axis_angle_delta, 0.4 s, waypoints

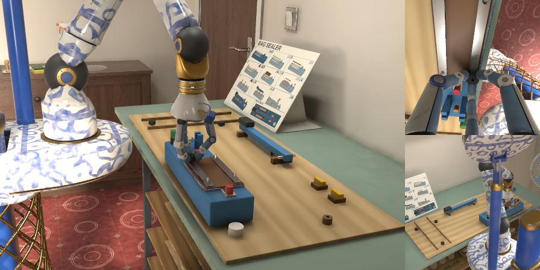R 310 -294 100, 0 1 -100, -92 38 0, 18, tips 0 -16 146, 15 8 146, -16 8 146. Base. Camera 12 -1195 470, 32 89 -32, 94 -33 2

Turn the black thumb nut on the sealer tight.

position: -0.1 0.0 0.1; rotation: 0.00 0.03 -1.00 18.5; gripper: 0.7; thumb: 0.0 0.2 -0.1; index: -0.2 -0.1 -0.1; middle: 0.2 -0.1 -0.1
